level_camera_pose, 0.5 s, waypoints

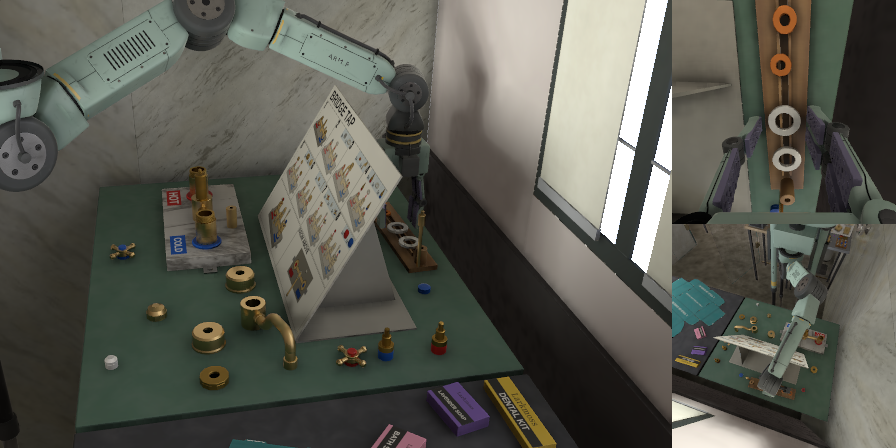R 130 651 1284, 0 100 0, 97 0 25, 51. Base. Camera 1456, 1 46 89, 100 -2 0
R533663571500600500597500525051 B500500500

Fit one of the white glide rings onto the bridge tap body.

R533665571500600500597500525051
